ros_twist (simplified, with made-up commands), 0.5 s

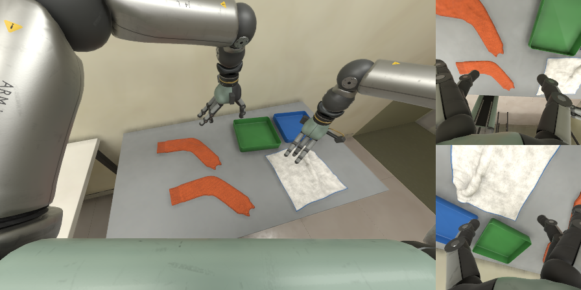R 506 -365 193, -1 0 -100, -71 70 1, 106, tips 0 -63 146, 23 102 129, 0 60 147, -23 102 129. L 562 -35 303, 0 0 -100, 23 -97 0, 106, tips 0 63 146, 23 -102 130, 0 -60 147, -23 -102 130. Base. Head 0 53. Camera 130 -2 698, 60 0 -80, 0 -100 0

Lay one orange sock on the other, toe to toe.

right_twist: {linear: {x: 0.016, y: 0.182, z: -0.038}, angular: {x: 0.00, y: 0.00, z: 0.00}}
right_gripper: {position: 0.074}
right_thumb: {thumb_x: 0.000, thumb_y: 0.019, thumb_z: -0.001}
right_index: {index_x: 0.000, index_y: 0.000, index_z: 0.000}
right_middle: {middle_x: 0.000, middle_y: -0.034, middle_z: -0.002}
right_ring: {ring_x: 0.000, ring_y: 0.000, ring_z: 0.000}
left_twist: {linear: {x: 0.033, y: 0.165, z: -0.084}, angular: {x: -0.01, y: -0.01, z: 0.63}}
left_gripper: {position: 0.074}
left_thumb: {thumb_x: 0.000, thumb_y: -0.019, thumb_z: -0.001}
left_index: {index_x: 0.000, index_y: 0.000, index_z: 0.000}
left_middle: {middle_x: 0.000, middle_y: 0.035, middle_z: 0.000}
left_ring: {ring_x: 0.000, ring_y: 0.000, ring_z: 0.000}
cmd_vel: {linear: {x: 0.000, y: 0.000}, angular: {z: 0.000}}
head: {pan: 0.00, tilt: 0.00}
